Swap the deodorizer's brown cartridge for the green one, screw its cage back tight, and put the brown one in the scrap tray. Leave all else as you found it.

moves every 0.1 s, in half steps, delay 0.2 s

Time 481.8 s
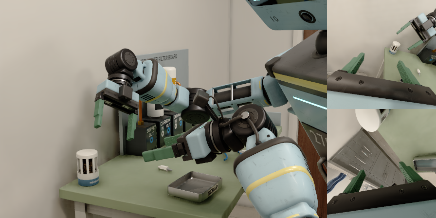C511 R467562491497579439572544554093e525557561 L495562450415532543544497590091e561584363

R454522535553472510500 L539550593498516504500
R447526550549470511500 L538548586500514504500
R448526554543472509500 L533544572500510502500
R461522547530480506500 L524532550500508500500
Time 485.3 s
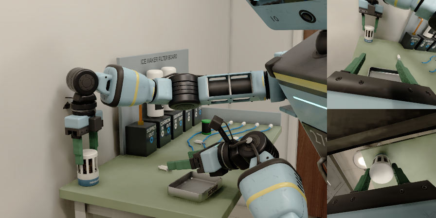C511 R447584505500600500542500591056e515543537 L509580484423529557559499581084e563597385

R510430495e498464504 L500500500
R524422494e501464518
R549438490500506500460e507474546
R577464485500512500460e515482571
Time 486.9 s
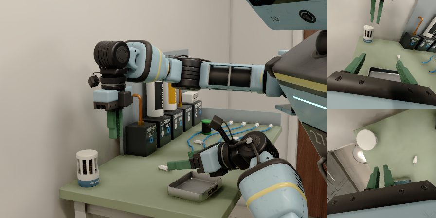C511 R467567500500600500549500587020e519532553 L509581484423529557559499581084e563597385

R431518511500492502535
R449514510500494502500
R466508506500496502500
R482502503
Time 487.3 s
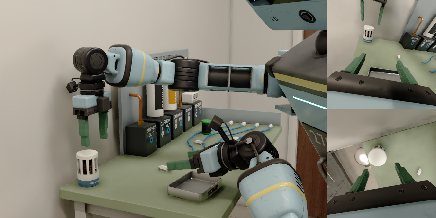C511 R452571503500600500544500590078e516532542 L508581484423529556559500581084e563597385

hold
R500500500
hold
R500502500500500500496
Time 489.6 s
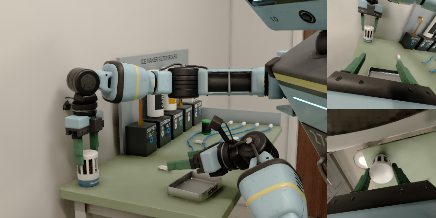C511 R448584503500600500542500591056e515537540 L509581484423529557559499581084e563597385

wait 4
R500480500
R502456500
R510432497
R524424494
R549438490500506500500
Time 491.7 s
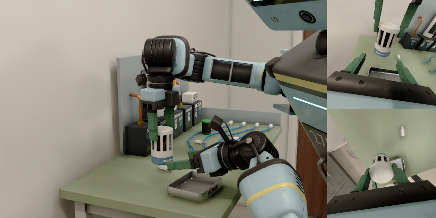C511 R499565494499600500561500579056e524527564 L509580484423529557559500581084e563597385

hold
L489506511500500500497
L474512524
L460514533498500500493
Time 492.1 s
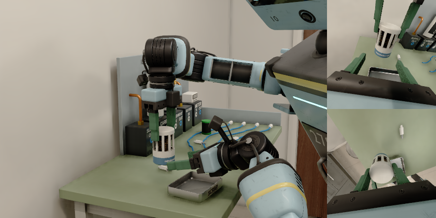C511 R500566493500600500561500579056e524527564 L508581484423529556559499581084e563597385

L457514537498500500491
L462508531
L473502522
L487500511
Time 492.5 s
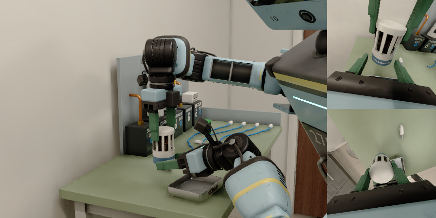C511 R500566493500600500561500579056e524527564 L500584492423530556559500581072e560595390

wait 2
L500500498500500500460
L498500500500500500460
L500500500500500502460
L500500500
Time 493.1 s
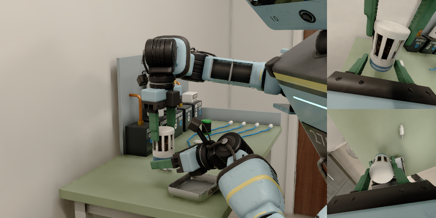C511 R500566493500600500561500579056e524527564 L497584494423530556559500581072e558594393

hold
L500500500500500500460
L500500500500500500460
L500500500500500500490
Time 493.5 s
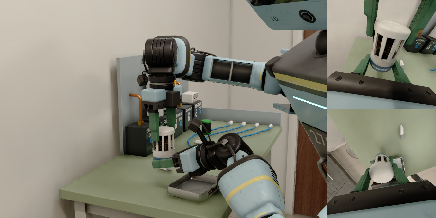C511 R500566493500600500561500579056e524527564 L497584494423529556559500581057e558594393

L500500500500500500490
L500500500500500500490
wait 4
R500500500498480500500
R500500500498458500500
R500498500500436500500
R500498500500416500500
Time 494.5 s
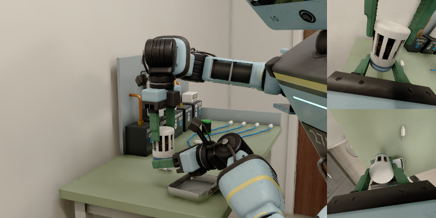C511 R500566493500600500554500584056e524527565 L497584493422529555558501581057e558594393

R500498500498404500500
R500498500498398500500e500502500
R500498500498396500500
R500498498500398500500
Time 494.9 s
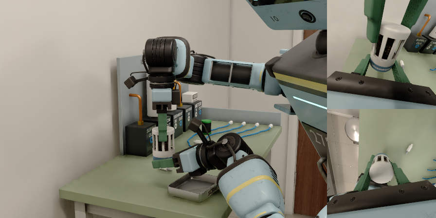C511 R500566493500600500493500600056e524529564 L497584494423529556559501581057e558594393

R500500500500398500500e502484502
R500500500498396500500
R500498500498396500500e502496504
R500498500500396500500
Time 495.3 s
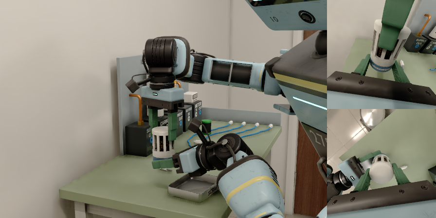C511 R500566493500600500425500566056e524528564 L497584494423529556559500581057e558594393

R500498500500396500500
R500500500500396500500e498506496
R498498500500396500500
R500498500500396500500e500500500
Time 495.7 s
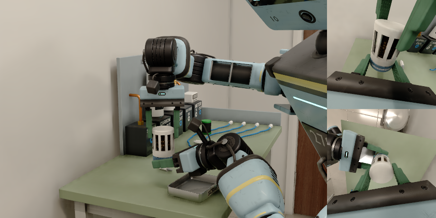C511 R500565493500600500400500493056e524529564 L497584494423529556559500581057e558594393

R500498500500396500500e502486502
R500498502500396500500e504480506
R498500500500396500500 L502500500
R498498500500396500500
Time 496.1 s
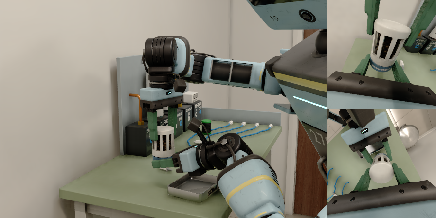C511 R500565493500600500435500424056e524528564 L497584494423529556559500581057e558594393

R498498500500396500500e500504502
R498498500498396502500
R500498500498396502500
R498500500500396502500
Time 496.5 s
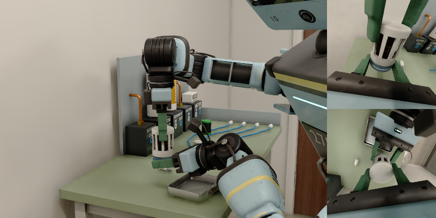C511 R500565493501600500508500400056e524528564 L497584494423529556559500581057e558594393

R498500500500394500500e498504496
R498500500500402500510
R500498500498440502500
R500498500500478502500 L502498500500502500500
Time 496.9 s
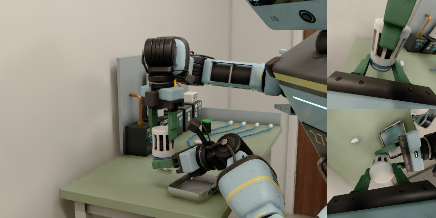C511 R500565493501600500576500435056e524530564 L497584493422529556559500581057e558594393

R500500500500496500500
hold
hold
hold
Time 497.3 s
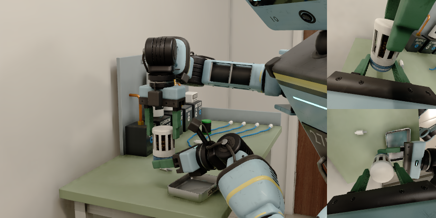C511 R500565493500600500587500450066e523530564 L497584494423529557559500580057e558594393

R500502500500544500500
R500502500502588500500e502490504
R500500500502602500500
R500498500500602500500
R500500500500602500500
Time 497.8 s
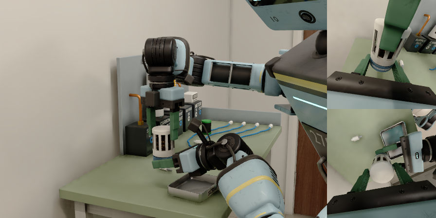C511 R500565493500600500566500425066e524530564 L497584494423529557559500580057e558594393

R500500500502602500500e502490504
R500500500502604502500
R500498500502604502500
R500500500500602500500
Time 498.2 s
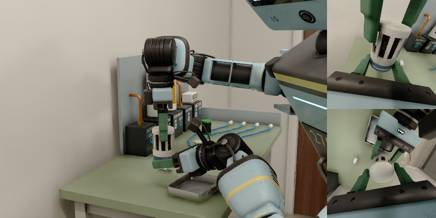C511 R500565493501600500495500400066e524528564 L497584494423529557559500580057e558594393

R500500500500602500500e502488502
R500500500500604500500
R502498500500604500500
R502500500502602500500 L500500500
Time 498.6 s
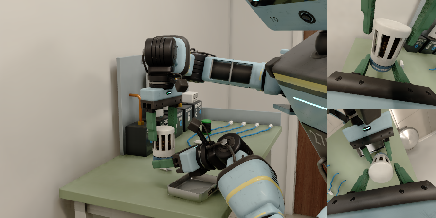C511 R500565493500600500426500433066e524527564 L497584494423529557559500580057e558594393

R500500500502602500500e500490500
R500500500500602500500
R500500500500604500500
R500500500500604500500e504488504
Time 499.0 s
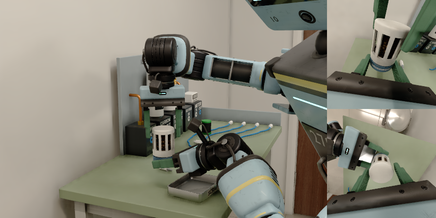C511 R500565493500600500400500504066e524525565 L497584494423529557559500580057e558594393

R498500500502602500500
R500500500502602500500
R502500500500602500500
R500498500500602502500e504486504
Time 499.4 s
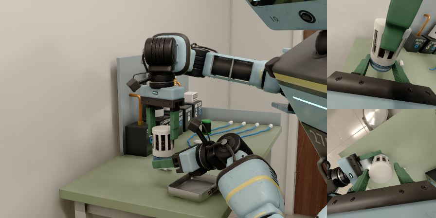C511 R500565493500600500432500573066e525523565 L497584494423529557559500580057e558594393

R500500500500596500500
R500500500500560500500
R500502500500522500500
hold
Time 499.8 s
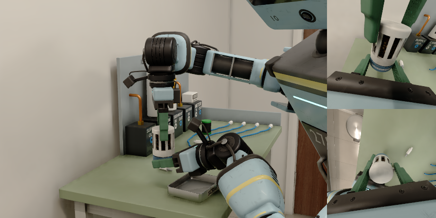C511 R500565493500600500501500600066e525521565 L497584494423529557559500580057e558594393

R500500500500500500460
R500500500500498500460
R500500500500498500460
R500500500500500500490
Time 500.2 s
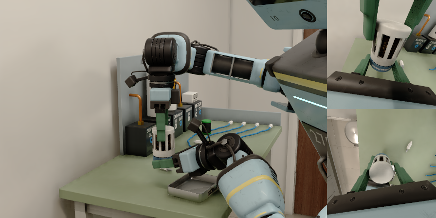C511 R500565493500600500511500599064e525521565 L497584494423529557559500580057e558594393

R500500500500500500490
R500500500500500500490
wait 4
R500500500500456500500
R500500500500414500500
R500500500500398500500e498504496
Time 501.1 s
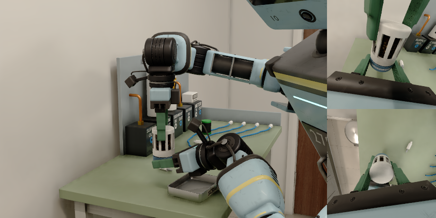C511 R500565493500600500510500599056e525521565 L497584494423529557559500580057e558594393

R500500502500398500500
R500498502500398500500
R500500502500396500500e498506496
R500500500500396500500
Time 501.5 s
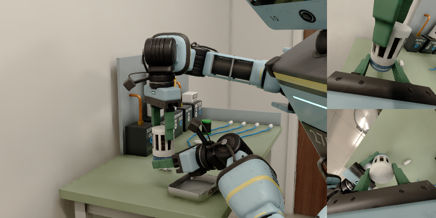C511 R500565493500600499443501582056e525523565 L497584494423529557559500580057e558594393

R500500500500398502500
R500500502500398502500e498504498
R498500502500396502500
R498500502500396502500
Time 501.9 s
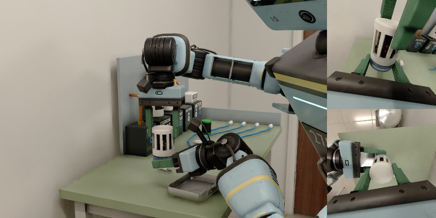C511 R500565493501600499402501519056e525525565 L497584494423529557559500581057e558594393

R498500502500398502500e498506496
R498500500500398502500
R498500500500396502500
R498500500500396502500e500504502
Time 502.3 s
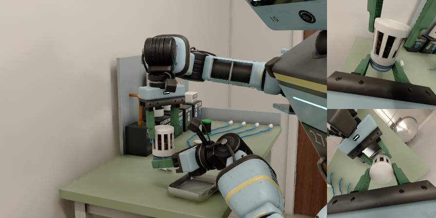C511 R500565493501600499417501444056e524526565 L497584494423529557559500581057e558594393

R498500502498398502500
R498500500498398502500
R498500500498398502500e500506502
R498498500498396502500
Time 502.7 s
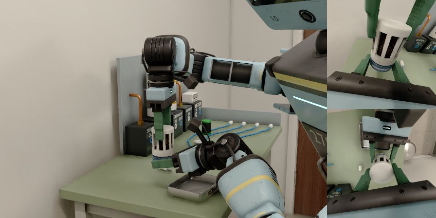C511 R500565493501600500480500402056e524528564 L497584493423529556559500581057e558594393

R498498500498396502500
R498498500498398502500e500502500
R498500500498404500511
R500500498498440500500
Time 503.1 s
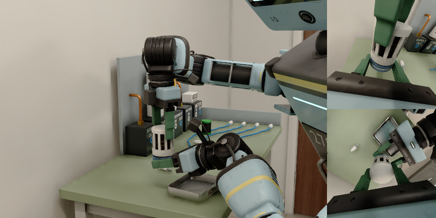C511 R500565493501600500555500417056e523530564 L497584493423529556559500581057e558594393

R500500498498480502500
R500500500
R500500500500508500500
R500500500500544500500
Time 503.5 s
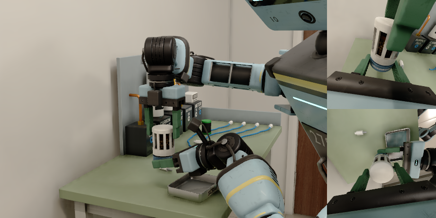C511 R500565493500600500586500450067e523530564 L497584494423529557559500580057e558594393

R500500500500582500500e502488502
R500500500500600500500e507468508
R500500500502602500500
R500500500502602500500e502482502
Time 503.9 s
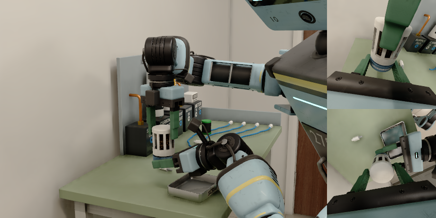C511 R500565493500600500566500425067e524529564 L497584494423529557559500580057e558594393

R500500500500602500500
R500498500500604502500
R500500500502604500500e502492500
R500500500502602500500
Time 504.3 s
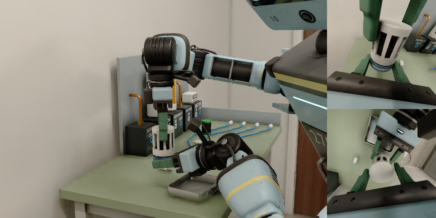C511 R500565493500600500495500400067e525525565 L497584494423529557559500580057e558594393

R500500500500602500500
R500500500500602500500e504488504
R500500500502602500500
R500498500502604500500
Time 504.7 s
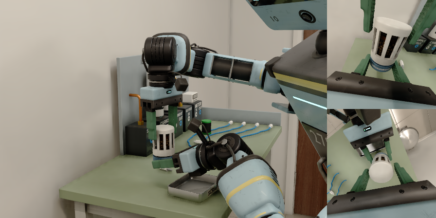C511 R500565493500600500426500433067e525523565 L497584493423529557559500580057e558594393

R500500500500604502500
R500500500500602502500e504486504
R500500500500602500500
R500500500500602500500
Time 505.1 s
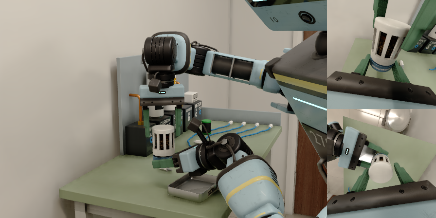C511 R500565493500600500400500505067e525521565 L497584494423529557559500580057e558594393

R500502500500604500500e502492500
R500498500500604500500
R502498500500602500500e504484500
R500500500502602500500
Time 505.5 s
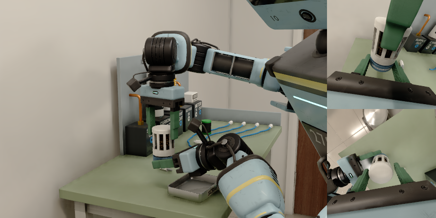C511 R499565493500600500432500573067e526519565 L497584494423529557559500581057e558594393

R500500500500596500500
R500500500500560500500
R500500502500520500500
R500500500
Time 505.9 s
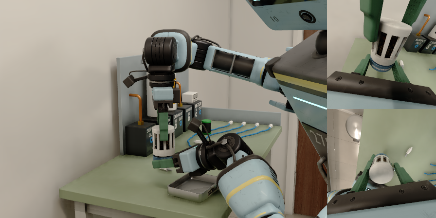C511 R500565493500600500501500600067e526516565 L497584494423529557559500580057e558594393

R500500500500500500460
R500500500500500500460
R500500500500500500460
R500500500500500500490
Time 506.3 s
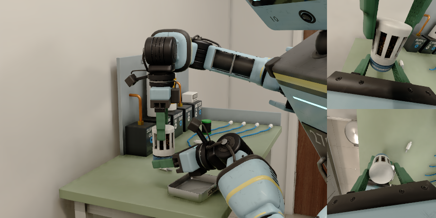C511 R500565493500600500511500599062e527516565 L497584494423529557559500580057e558594393

R502500500500500500490
R502500500500500500490
hold
R500500500
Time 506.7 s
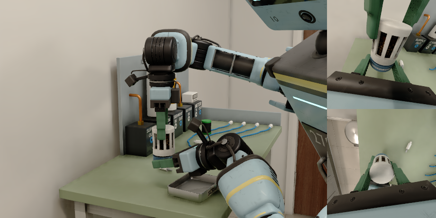C511 R500565493500600500511500599056e527516565 L497584494423529557559500580057e558594393

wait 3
R500500500500454500500
R500500500500408498500e498504498
R500500502500392498500
R500500502500392500500
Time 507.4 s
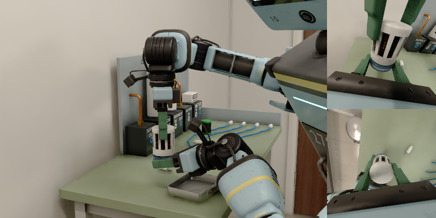C511 R500565493500600500487500599056e526517565 L497584494423529557559500580057e558594393

R500500502500392500500e498510500
R500500502500392500500
R500500502502392500500
R500500502502392500500e498506498
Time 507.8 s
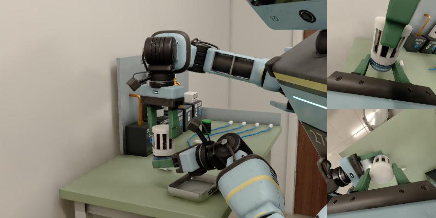C511 R500564493500600499419501558056e526519565 L497584494423529557559500580057e558594393

R500500502502392502500
R500498502500392502500
R498498502500392502500e498506498
R498500502502392502500
